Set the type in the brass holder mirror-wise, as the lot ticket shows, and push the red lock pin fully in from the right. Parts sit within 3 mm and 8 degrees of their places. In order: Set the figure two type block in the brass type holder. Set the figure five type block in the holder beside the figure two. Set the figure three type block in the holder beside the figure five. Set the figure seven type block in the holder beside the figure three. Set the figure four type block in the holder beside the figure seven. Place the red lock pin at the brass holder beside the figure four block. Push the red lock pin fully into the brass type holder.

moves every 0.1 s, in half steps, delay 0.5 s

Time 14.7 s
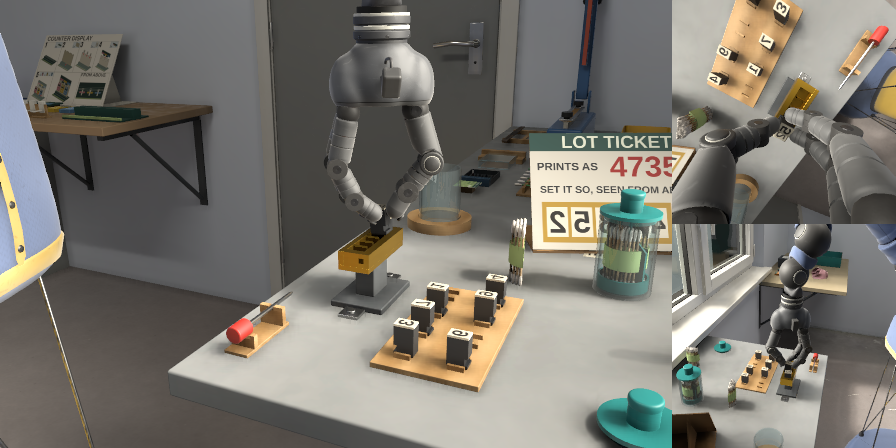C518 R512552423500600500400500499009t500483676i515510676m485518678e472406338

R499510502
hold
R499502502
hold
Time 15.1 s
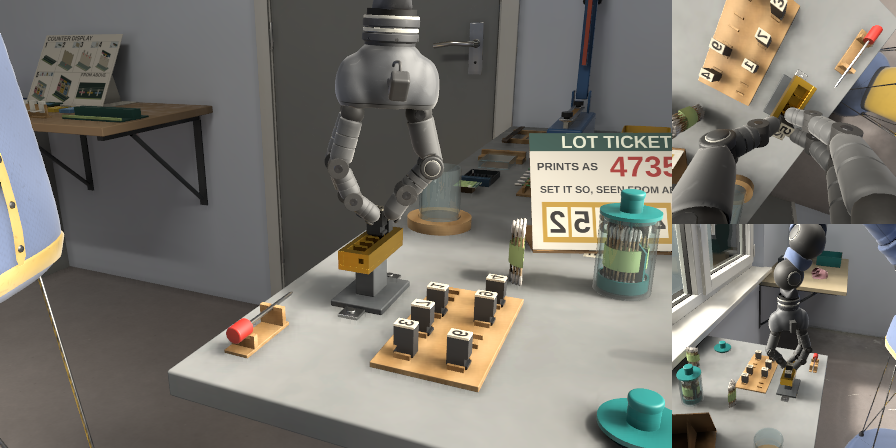C518 R511553424493600501400493497009t500483676i515510676m485518678e474408338

hold
hold
R498508503
R498514503t500503499m500493498
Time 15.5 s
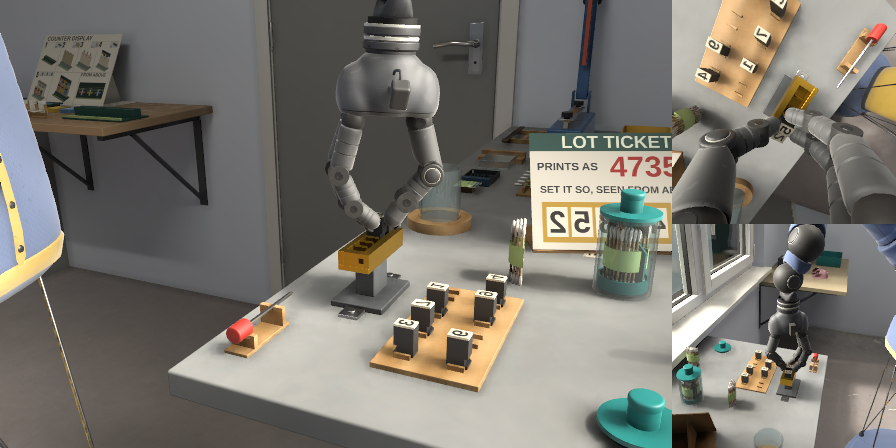C518 R511555424493600501400493497009t500483676i515510676m485518678e475409338

R499512502t500501500m500498499
Rt500499500i500501500m500501500
Rt500497500i500503500m500502500
Rt500496500i500504500m500503500
Rt500495500i500505500m500504500
Rt500493501i500508501m500504500
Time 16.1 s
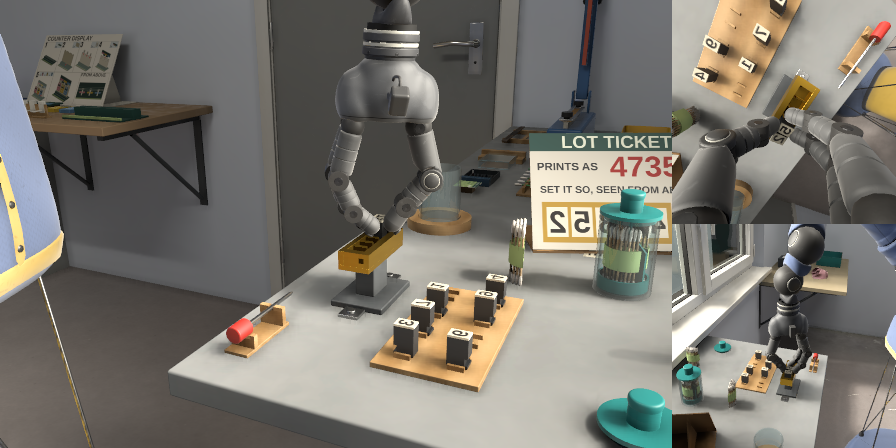C518 R511557424493600501400493497008t500484676i515510676m485519678e476410338

Rt500492502i500508502m500501500
R496498502
R498490503t500498501i500504501
R499482502t500501500
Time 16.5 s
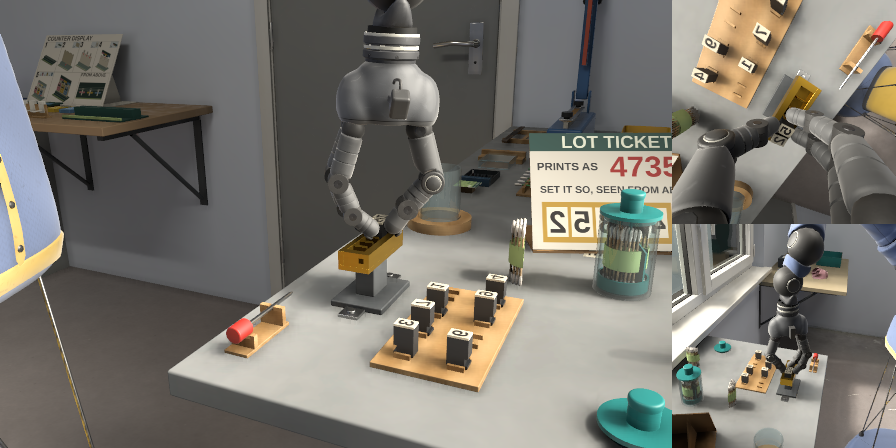C518 R511557424493600501400493497012t500482675i515512676m485521678e476411338

R499470502t500501500e486484501
R497460501500504500500t500503500i500499500m500498500
R498460492499524502500t500503499i500498500m500497499
R499466478499548502500t500502500i500499500m500498500
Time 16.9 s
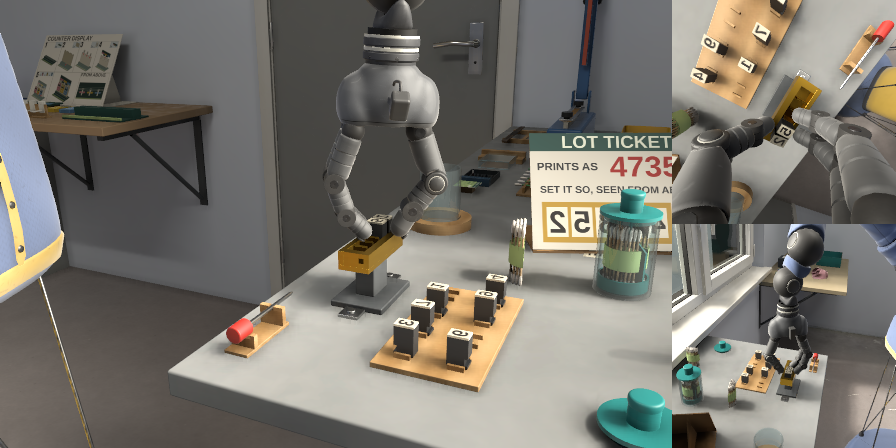C518 R511558424493600501400493497025t500475676i515520677m485524678e476411338

R500482462499572502500t500503499i500498499m500497499e498516435
R499494448501588503500t500499500i500501500m500501500e500526420
R500500443499594502500t500499500i500500501m500500501e499532417
R501502444499596502500t500499501m500501501e498534419
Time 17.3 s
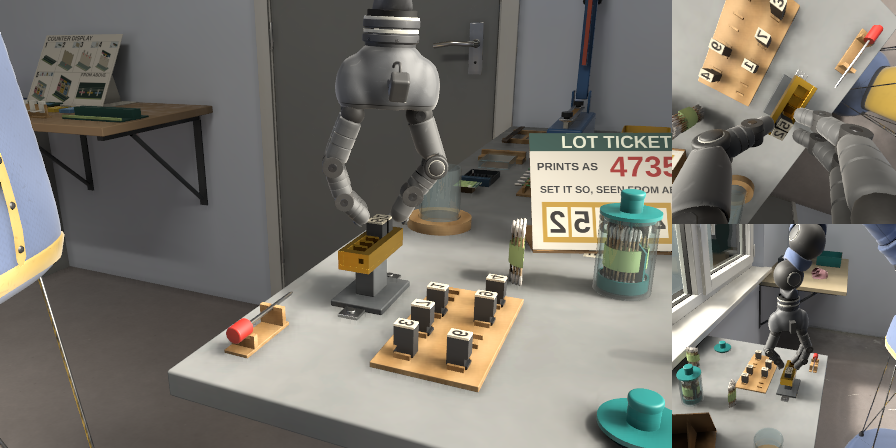C518 R511552424493600501400494498025t500476677i515522678m485523678e473407337

R501502444498598503500e495532424
R501500444498596503500e492530429
R501502444496596502500e490530435
R503504445496598502500e490530440
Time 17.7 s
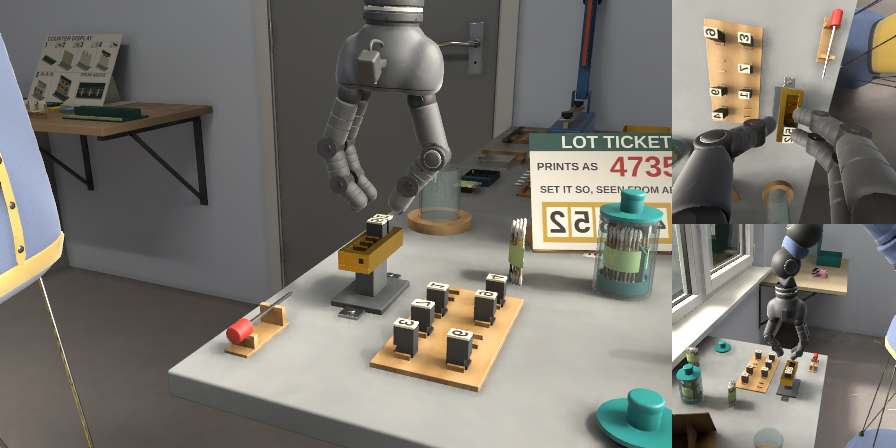C518 R511548416493600504412492546019t500479676i515520677m485520678e471409324

R505508447496596502500e493530446
R504518451495596504500e498532454
R504528460495594504500e505536465
R506536468496596502500e511540474
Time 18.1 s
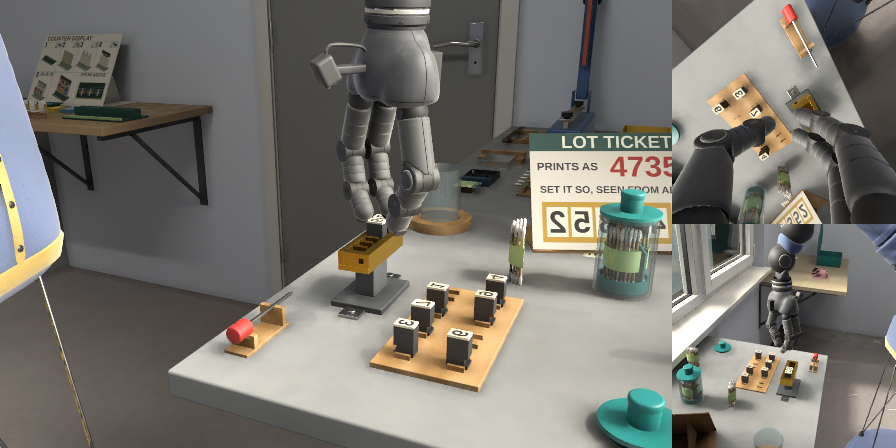C518 R512549402496600508472492596021t500477677i515521679m485521678e469417304

R504538482494596501500e520538487
R505536489493596503500e524536499
R504528498493590503500e525532506
R502520501494580501500e522526506
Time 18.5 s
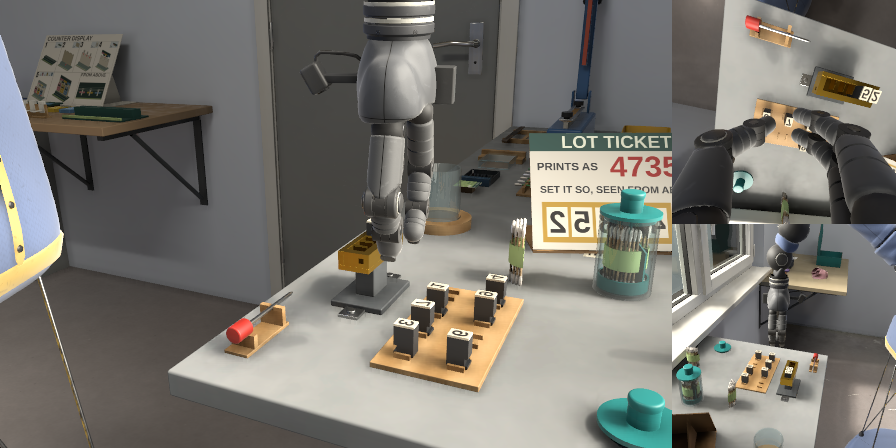C518 R513551391499600507535494594021t500477677i515521679m485521678e468422295

R499510502497552501500e514518504
R499504502498522499500
R499500502498510499500
R499500502500506500500
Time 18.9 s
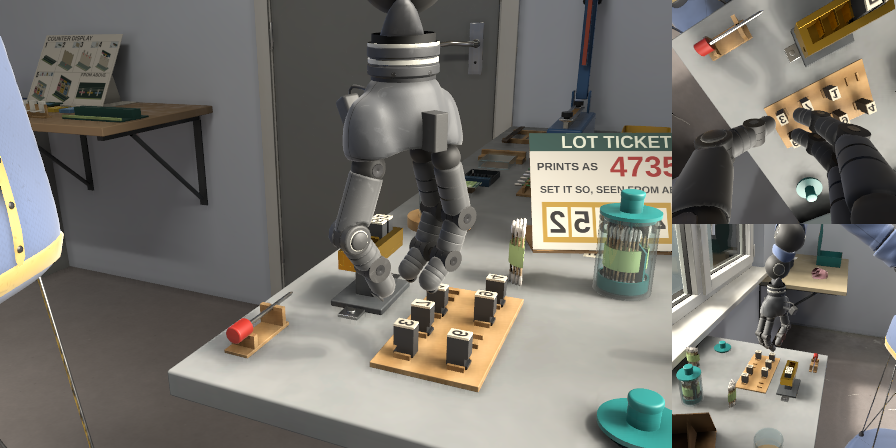C518 R515560386500600503591499540021t500477677i515521679m485521678e473431293

R498500503500506500500e507520493
R498500503500506500500e509528489
R498500503499506502500e512532488
R499500506499506502500e521562480
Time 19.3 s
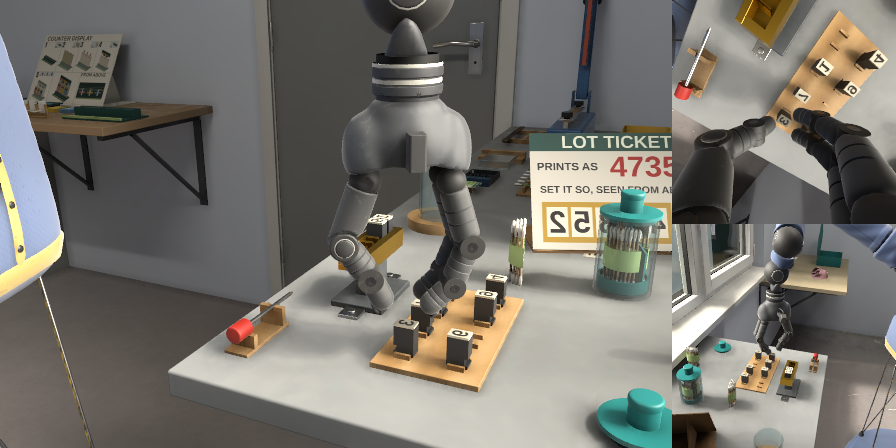C518 R515563386500600501600500509021t500477677i515521679m485521678e474433294

R500502512500506500500e532604471
R500502504500506500500e533632462
R500500496500506500500e526630465
R500500493498504499500e515584479
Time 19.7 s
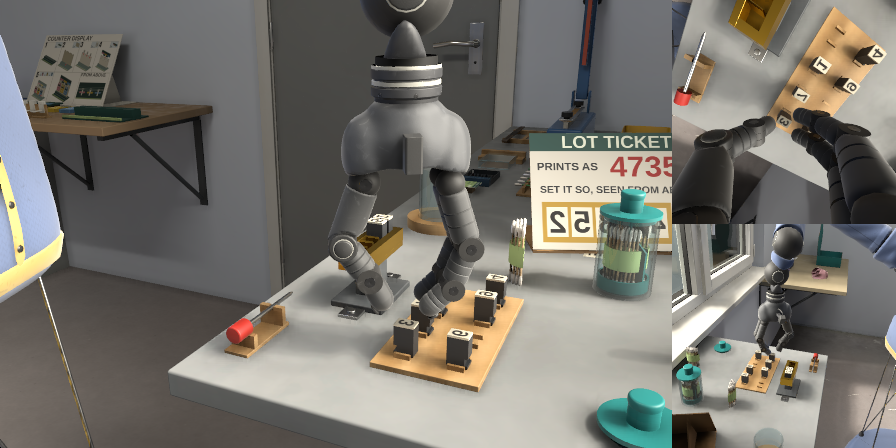C518 R515563386500600501600500504021t500477677i515521679m485521678e475436293

R498502499497502501500
hold
R498498503
hold
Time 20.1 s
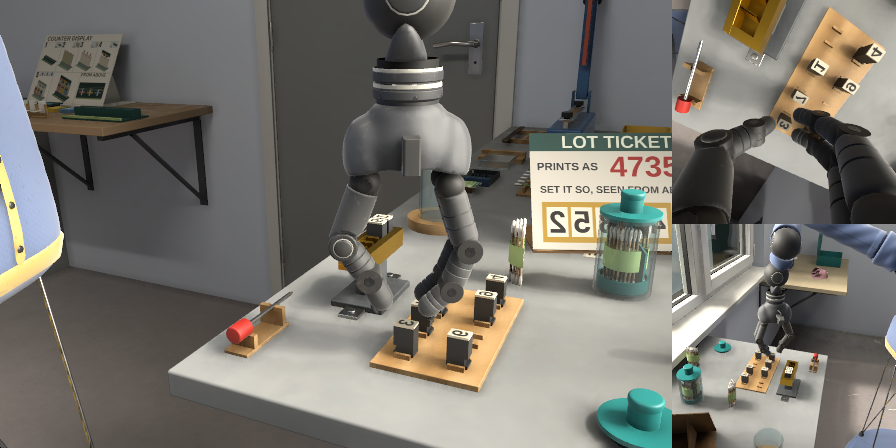C518 R515564387500600501600500500021t500477677i515521679m485521678e481455287

hold
R499512502
R501524503
R501526503
